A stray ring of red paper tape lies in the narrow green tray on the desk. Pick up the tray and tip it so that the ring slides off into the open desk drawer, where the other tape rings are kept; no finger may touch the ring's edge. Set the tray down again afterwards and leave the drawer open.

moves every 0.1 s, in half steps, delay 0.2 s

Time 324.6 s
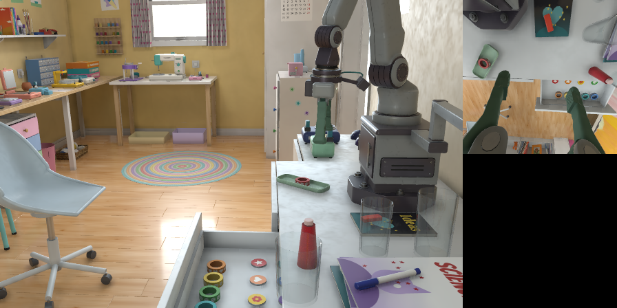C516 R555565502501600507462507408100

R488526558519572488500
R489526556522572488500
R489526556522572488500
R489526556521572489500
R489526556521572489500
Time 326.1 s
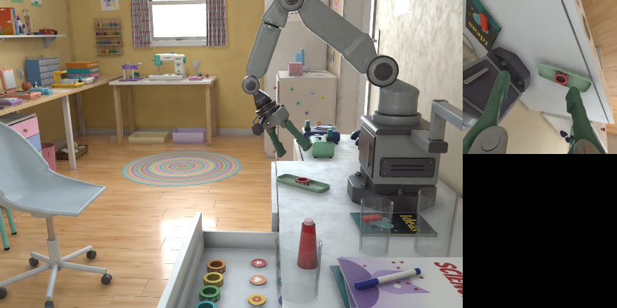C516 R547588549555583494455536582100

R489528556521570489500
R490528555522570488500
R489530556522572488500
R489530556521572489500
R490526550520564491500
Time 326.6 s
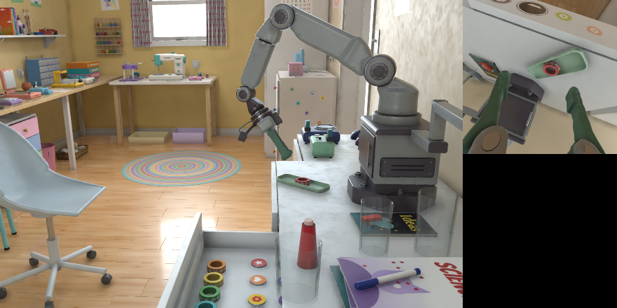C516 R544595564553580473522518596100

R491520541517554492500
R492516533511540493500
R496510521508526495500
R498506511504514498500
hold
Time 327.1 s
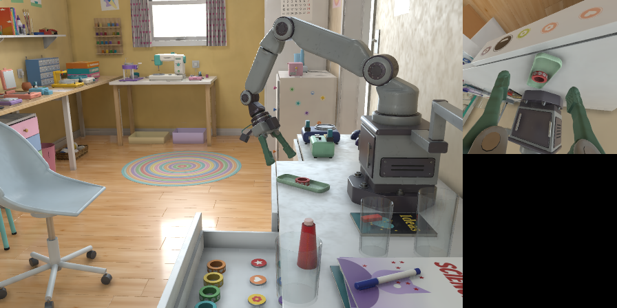C516 R542601575543581461565502576100

hold
hold
R505508496
R511518493
R518534490
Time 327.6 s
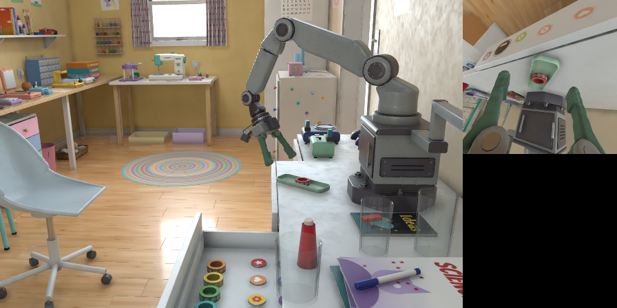C516 R541602577541582459570500571100

R522544488
R518544490
R511536493
R505522496
R501512498
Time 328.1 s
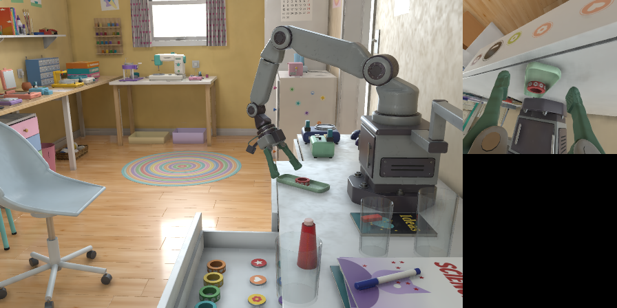C516 R546612574541581459570500572100

hold
R500502500
R500500500500500500460
R500500500500500500460
R500500500500500500460
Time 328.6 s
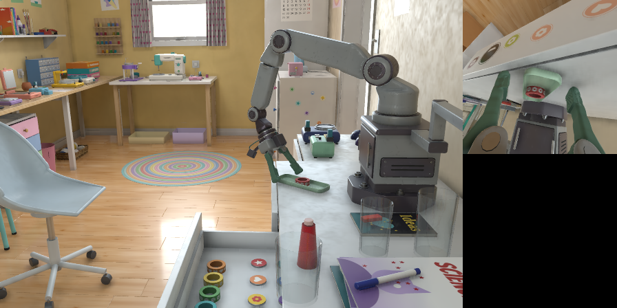C516 R546614574541581459570500572100

R500500500500500500466
hold
hold
R500498500
R500492500
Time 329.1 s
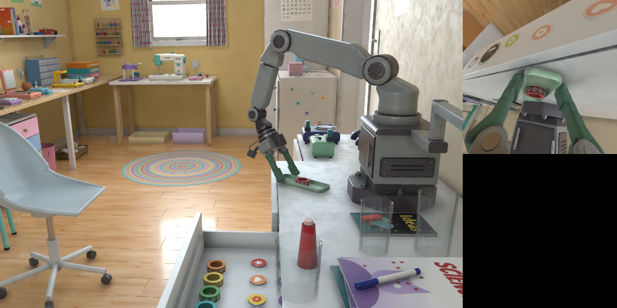C516 R546614574541581459570500572058

R500484500
R500474500
R500466500
R500470500
R500480500
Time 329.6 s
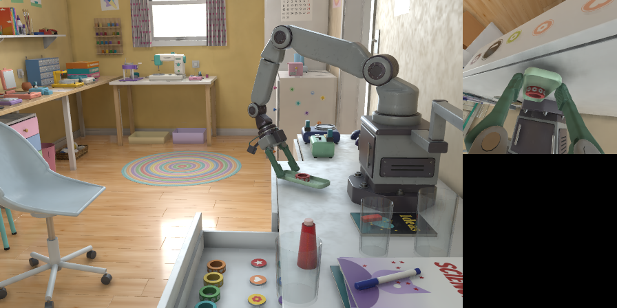C516 R546610574541582459570500572058

R500490500
hold
hold
hold
R495496490500496500500
R490488475500490500500
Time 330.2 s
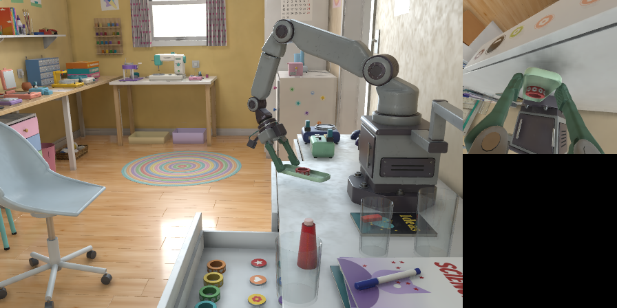C516 R546606574541581459570500572058

R479478454502484501500
R468468433503478502500
R455462416506474509500
R446458408510470518500
R440456407514468527500
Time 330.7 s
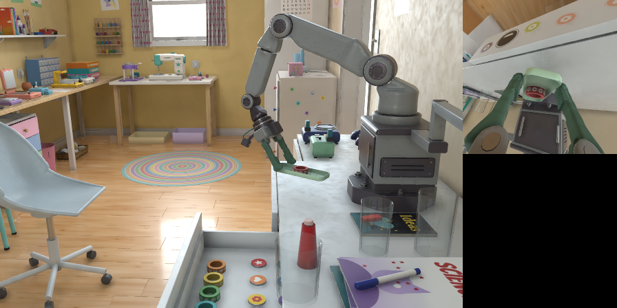C516 R542602564545583466561500579058

R437458407515468533500
R435462411514468539500
R434464413512470542500
R436466414511472544500
R440470418508472545500
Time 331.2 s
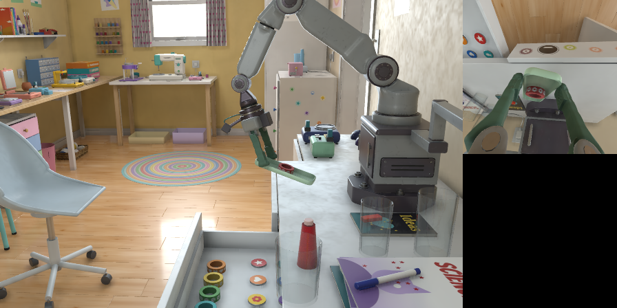C516 R526591539528595490534500594058

R440478421505470545500
R441486424502470546500
R445498426498470546500
R446508432493470545500
R453518438489470540500
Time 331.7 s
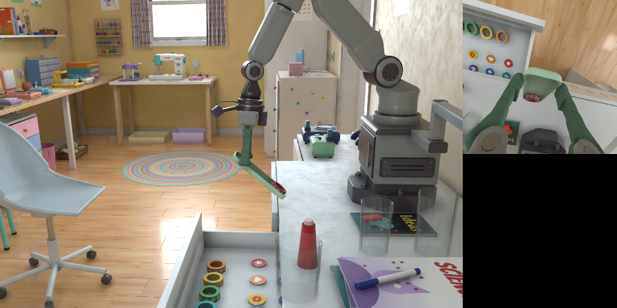C516 R509584516488599499506502600058

R462526446485472536500
R467536454482470533500
R472542457477466533500
R478544468475466534500
R486542480471466532500
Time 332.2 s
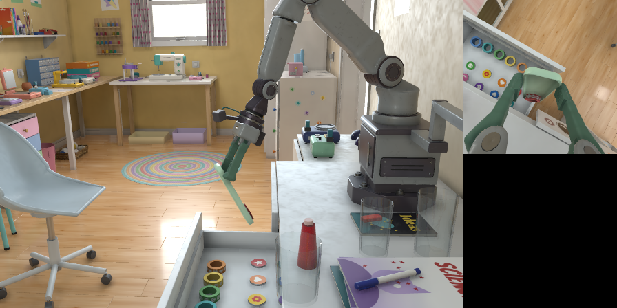C516 R497589500455587480476510597058

R495536492469468531500
R502526501471472529500
R509518508472476527500
R516512512473478525500
R518508516474480524500
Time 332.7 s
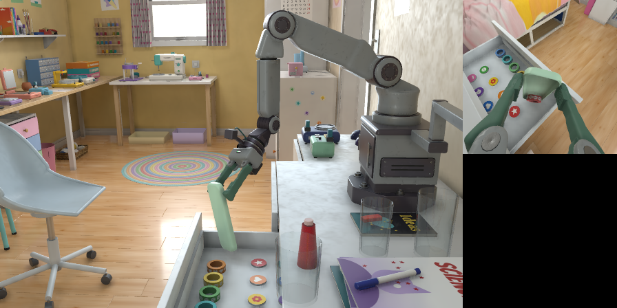C516 R494599494445562444444522580058

R517506518476484523500
R517506515479486522500
R517506515482488522500
R513504513485490517500
R509504508491494511500
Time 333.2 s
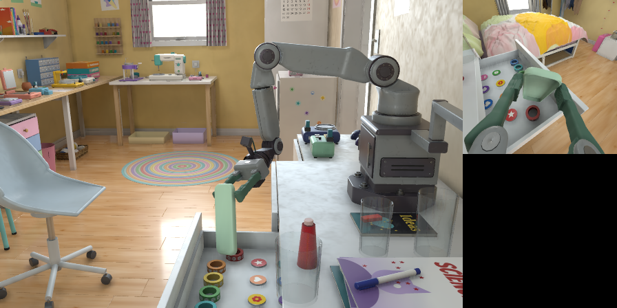C516 R499601498446533423426524563058

R505502503494498506500
hold
R500500500500500500500
hold
hold
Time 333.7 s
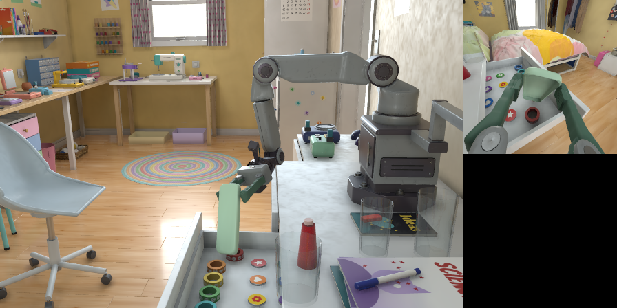C516 R501602500447521418421522557058

R497500498504500498500
R490496496507504493500
R481490493515512483500
R473484490524518472500
R472476492530524467500
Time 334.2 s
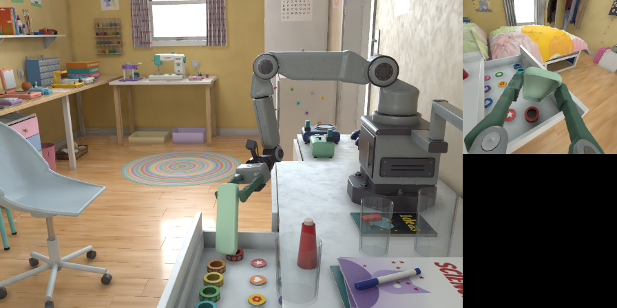C516 R500601499446527420423523560058

R475472494534532464500
R481470500535536465500
R490466508533536466500
R501466517531538465500
R509468527529538464500
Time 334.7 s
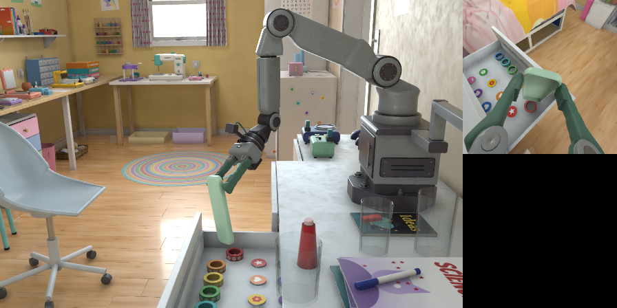C516 R493594498442565450450521584058

R519468538527538463500
R528470550525538459500
R533476553518534459500
R534484551510528464500
R531490552507524466500
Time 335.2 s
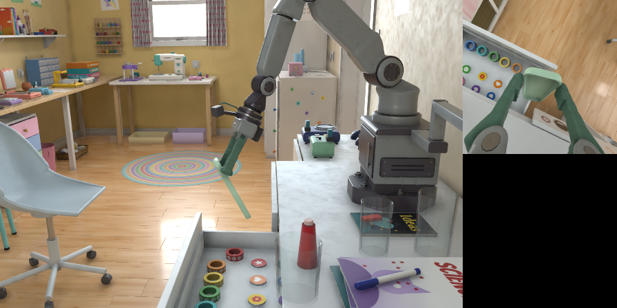C516 R497586507456589485485509598058

R539498562502526462500
R550506580501532456500
R559516590497532451500
R563526595491532450500
R567534597489532453500
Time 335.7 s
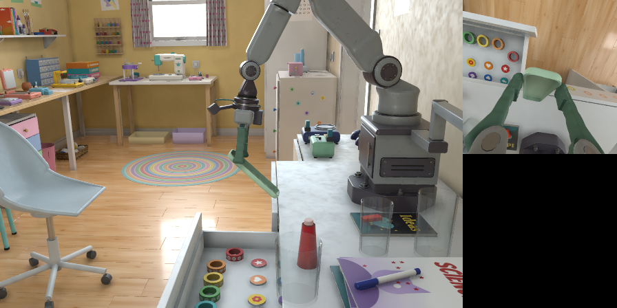C516 R509584526493600498518503598058

R568538596487532457500
R569542594486530461500
R568546591486530466500
R569550587486530470500
R569554582487530476500
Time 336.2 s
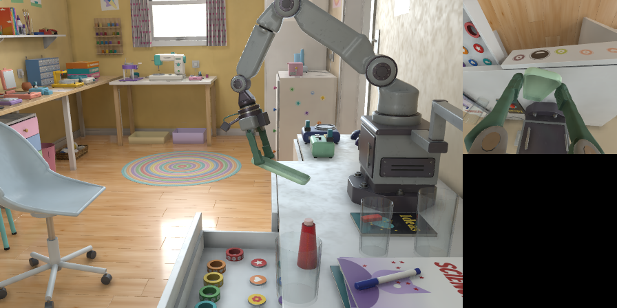C516 R525593550529594483544502590058

R565554573488526481500
R556550558492520486500
R540546541495514490500
R523542524497508493500
R512532512499504497500
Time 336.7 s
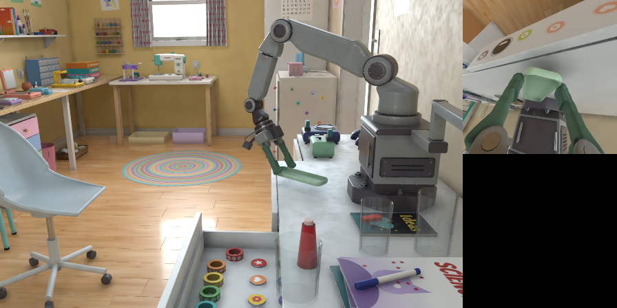C516 R544608571541583461567501574058

R502518504
R499508502502500501500
hold
hold
R500500500500500500540
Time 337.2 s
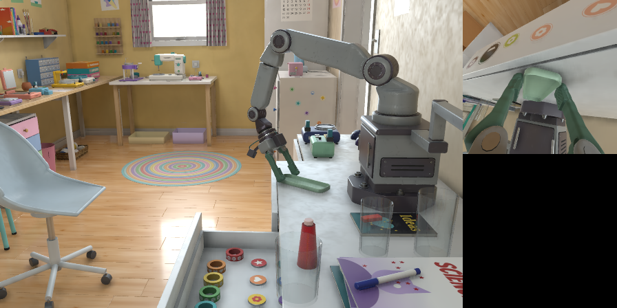C516 R546614574542581460570500572058

R500500500500500500540
R500500500500500500539
hold
hold
hold
hold
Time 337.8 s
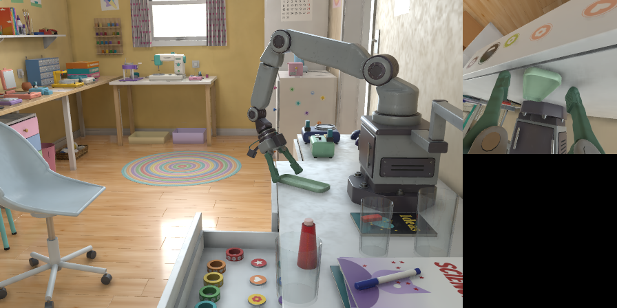C516 R546614574542581459570500572098

R498496499
R497486501
R495470504
R492452509
R487442513
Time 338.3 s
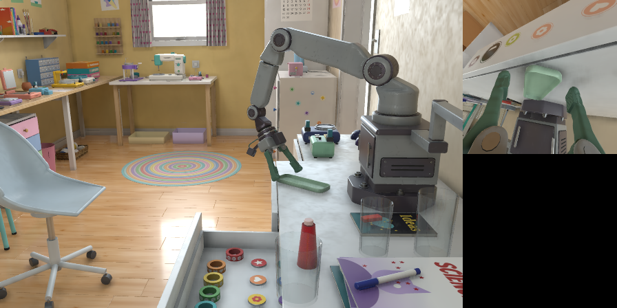C516 R546613574542581460570500572100

R483436516
R481436519
R479438520
R481450519
R487468513
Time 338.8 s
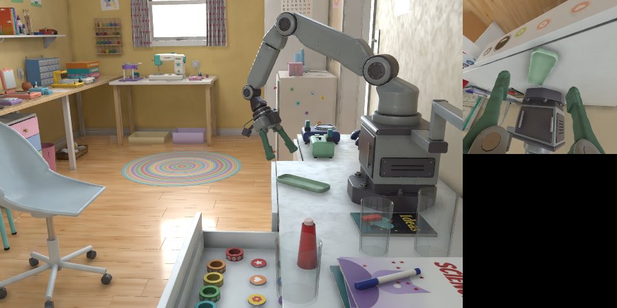C516 R542597577541582460570500572100

R493484507
hold
hold
R500500500
hold
